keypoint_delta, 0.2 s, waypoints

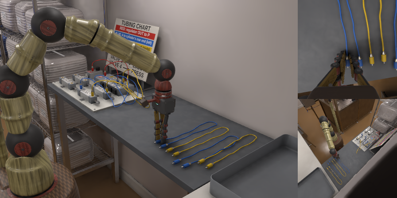R 55 613 1064, 0 100 0, 48 0 -88, 11. Camera 635, 0 39 92, 100 0 0

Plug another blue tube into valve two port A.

R499488501507500492497500512
